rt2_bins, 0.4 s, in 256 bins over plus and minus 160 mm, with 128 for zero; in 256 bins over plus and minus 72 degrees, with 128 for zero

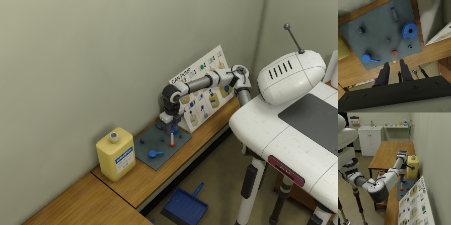R 595 151 124, 0 -1 -100, 4 -100 1, 28. Base. Camera -325 920 1377, 56 -46 -69, -64 -77 -1

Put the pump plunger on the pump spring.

0 128 129 124 128 128 128 190 128 128 128
